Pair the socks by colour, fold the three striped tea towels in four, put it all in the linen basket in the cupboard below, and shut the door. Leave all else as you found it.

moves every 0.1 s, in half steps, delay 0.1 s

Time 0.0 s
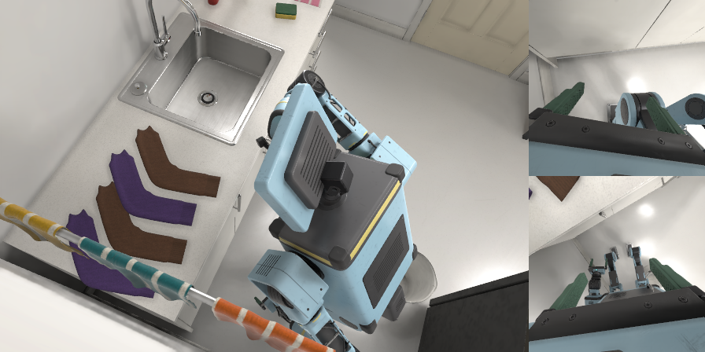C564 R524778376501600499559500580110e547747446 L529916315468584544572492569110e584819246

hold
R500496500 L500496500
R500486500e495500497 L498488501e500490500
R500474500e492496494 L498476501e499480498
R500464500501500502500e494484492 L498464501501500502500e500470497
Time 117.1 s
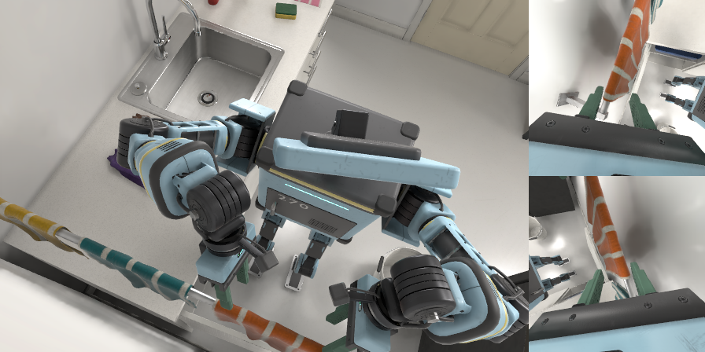C564 R495679276512588454454464419048e446673348 L538679259459588476525536590047e619680272

hold
hold
hold
hold
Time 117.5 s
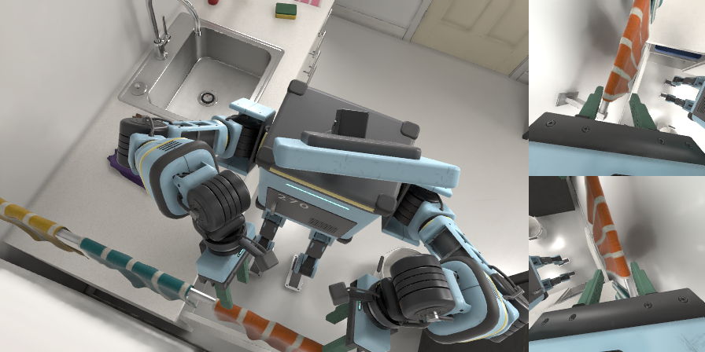C564 R495679275512588455454465418048e446673348 L537679258459588476525536590047e619680272

hold
hold
R495506491504496502500 L495504491502502496500
R490510485507494502496 L492508484502506493497
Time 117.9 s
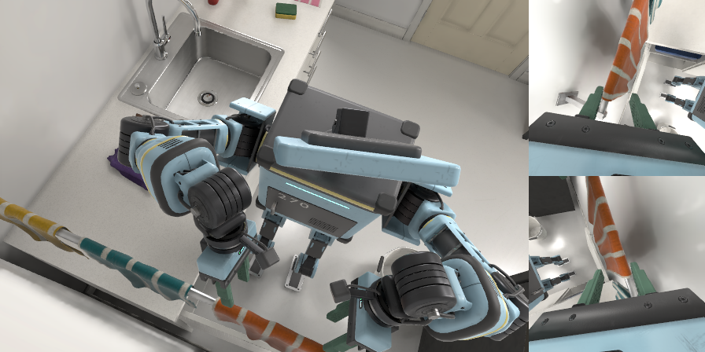C564 R495679275512589456455465418048e446674348 L537679258460589477525535590047e618680272

R486516480509492505500 L488514479504510489500e481496502
R485522479511490507500 L488518479505512488500e481490505
R489526480509490505500 L490522482504510489500e487496503
R492530484505494503500 L493526482502506493500
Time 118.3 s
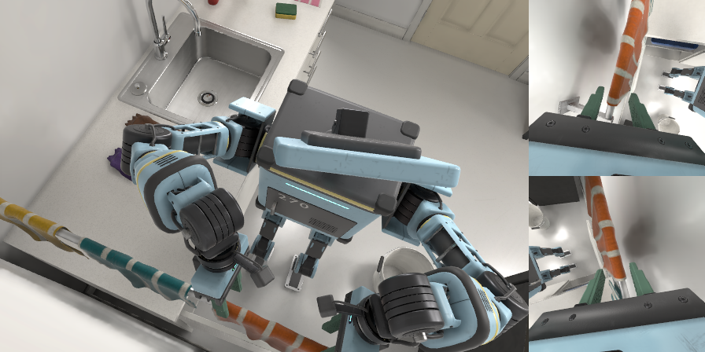C564 R492684271512592464462470412044e448676343 L535683254466592482535530589044e614680272

R495530488501496502500 L494528487
R495534491 L497534490
R496528493 L499530493
R499520496 L500520497
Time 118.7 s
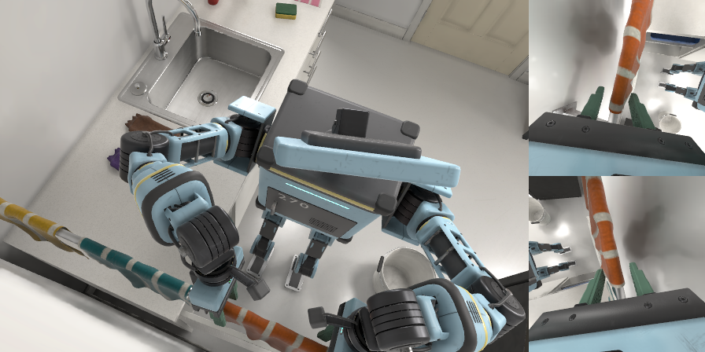C564 R491690269512593464464471411044e446679342 L534690251467593483536529588044e615683270

R500510500 L500512500
hold
hold
hold
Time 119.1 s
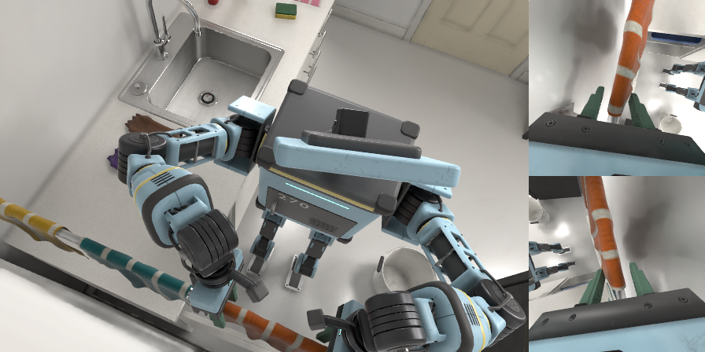C564 R491692269512593464464470411044e445680342 L534691251467593483536529588044e615684270

R500502500500500500496 L500500500500500500496
hold
R500500500500500500496 L500500500500500500496
hold
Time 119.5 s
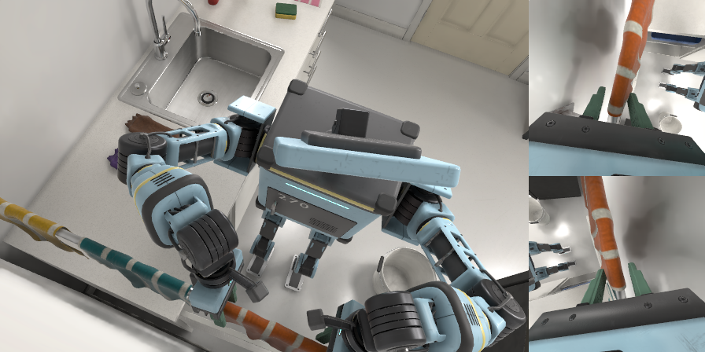C564 R491692269512593464464471412036e445680342 L534691251467593483536529588037e615684270

R500500500500500500496 L500500500500500500496
hold
R500500500500500500496 L500500500500500500496
hold
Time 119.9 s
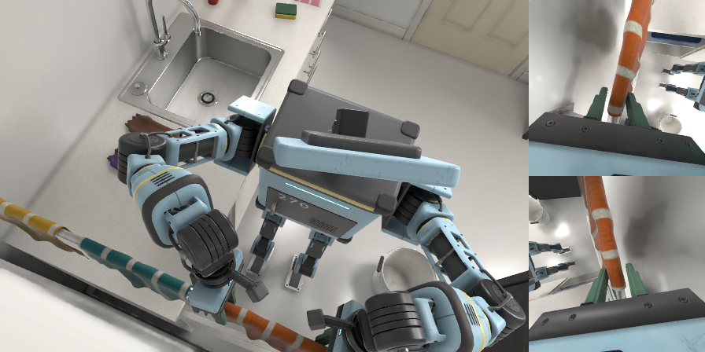C564 R491692269512593464464471411028e445680342 L534691251467593483536529588029e615684270

R500500500500500500496 L500500500500500500496
hold
R500500500500500500496 L500500500500500500496
hold
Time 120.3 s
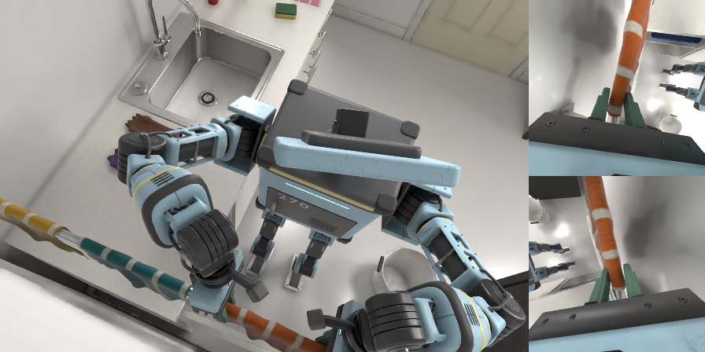C564 R491692269512593464464471411021e445680342 L534691251467593483536529588022e615684270

R500500500500500500496 L500500500500500500496
hold
L498500501500500500496
hold
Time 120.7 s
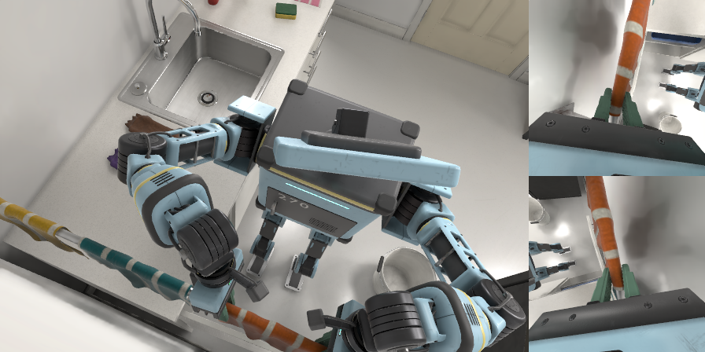C564 R491692269512593464464471411019e445680342 L534691251467593483536529589019e615684270

R499500498500500500496 L500500500500500500496
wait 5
R499498498 L498498501
R500496500 L500496503
R500494500 L500494503
R500492500500502500506 L501494502
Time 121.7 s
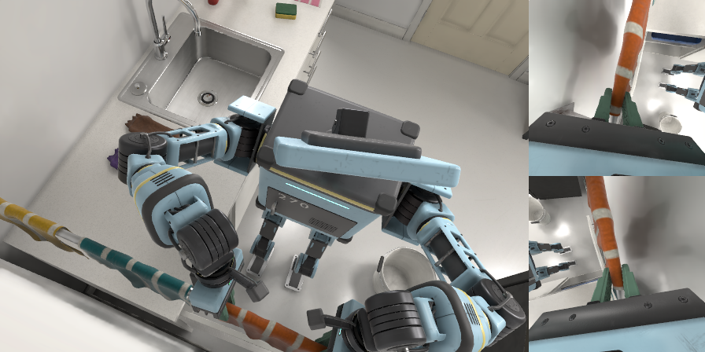C564 R491692269512593465464471411019e445680342 L534691251467593483536529589019e615683270

R500490500 L501492502500500500506
R500490500 L501492502
R500492500 L501494502
R500492500 L501494502
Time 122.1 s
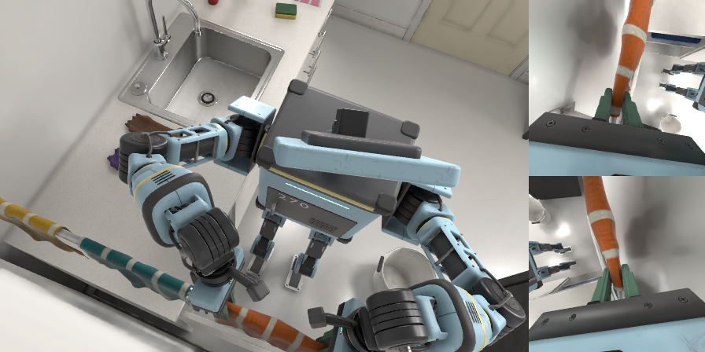C564 R491690270512593465463471411019e446679342 L534689252467593483536529589018e615683270

R501490502 L500494503
R501490502 L500494503500500500506
R501490502 L501494502
R501492502500500500506 L501494502
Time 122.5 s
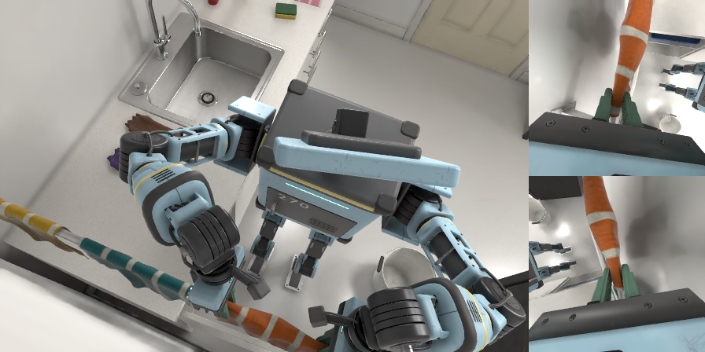C564 R491689270512593465463471412019e446678342 L534688252467593483536530588018e614682270

R501492502 L501492502
R500494500 L501492502
R500494500498500501506 L501494502
R500496500498500501506 L501494502
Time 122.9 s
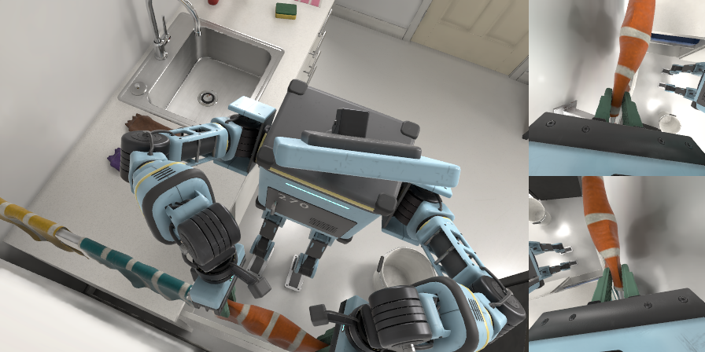C564 R491687270512593465463471412016e447677342 L534687253467593483536530588018e614682271

R500496500500500500506 L500494500502500499506
R500496500500500500506 L500496500502500499506
R501496502500500500506 L500498500500500500506
R501496502500500500506 L500496500500500500506
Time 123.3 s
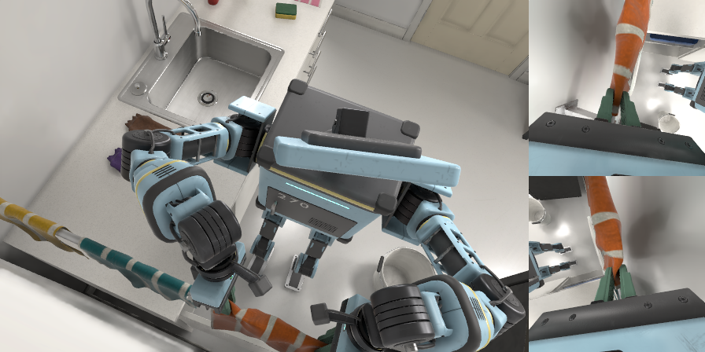C564 R491686270511593465463471412011e447677342 L534685253467593483536529589013e613681271

R501496502500500500506 L500498500500500500506
R500498500500498500506 L498500501500500500506
R500500500500500500506
R500500500
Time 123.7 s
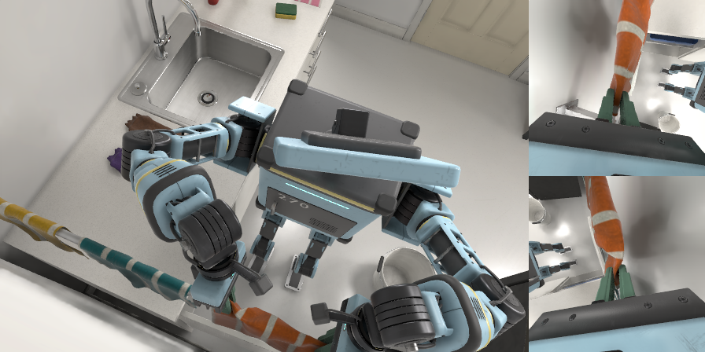C564 R491686271512593465464471411010e448677342 L534685253467593483536529589012e613681271

R500500500500500500500
hold
hold
hold
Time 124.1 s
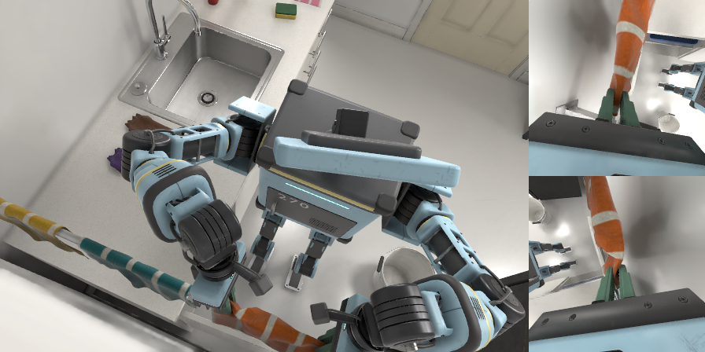C564 R491686271511593465464471411010e448677342 L534685253467593483536529589012e613681271

hold
hold
hold
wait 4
R500500500500500500490 L500500500500500500490
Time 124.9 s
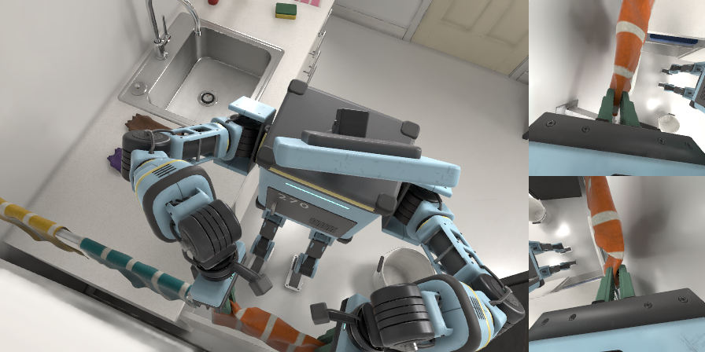C564 R491686271511593465464471411010e448677342 L534685253467593483536529589012e613681271

R500498500e501494507 L500498500
R501494502497500500500 L501494502497500503495
R503488503494500502500 L501488502494500502495
R501480504491500505500 L501480504491500502495
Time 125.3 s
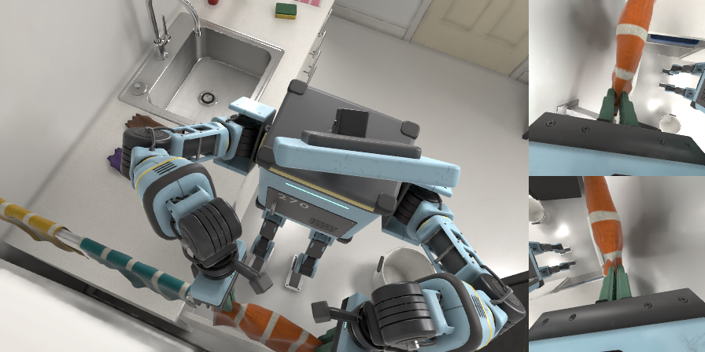C564 R492685271511592463464469412003e448676344 L534684253466592481536531588010e614680272

R502476506488500505500 L504476507488500505500
R502474509488500505500 L504474507487500506500
R504474507488500505500 L504474507488500505500e510484512
R504474505488500505500 L502476506490502503500e509482514
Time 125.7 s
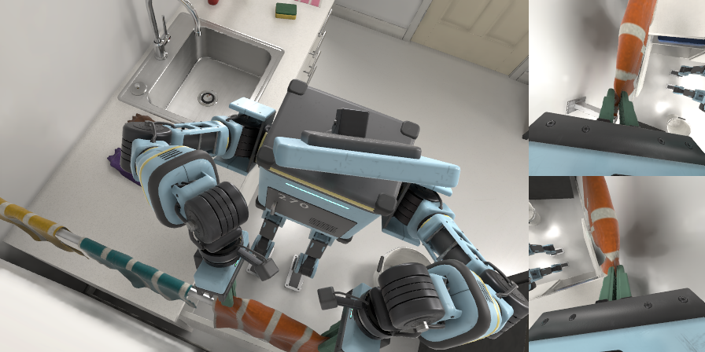C564 R492679272508589455465460415003e448673346 L535678255463589473535540585010e616677274

R502474506488500505500 L502476506489500506500e510488510
R502480506491500502500 L503482503491500505500
R503486503494500502500 L503484503494500502500
R500494500
